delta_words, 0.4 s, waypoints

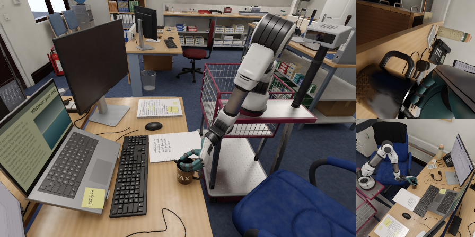R 45 598 499, -92 39 -5, 12 15 -98, 26, tips 15 26 124, 20 67 125, 4 68 126, -12 67 122. Camera 705, 2 60 80, 100 -4 0

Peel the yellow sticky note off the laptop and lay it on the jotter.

R left 16 up 68 near 13 tipnear 2 cw 1 tipright 1 close 1t500500501i500500500m500500500r500500500
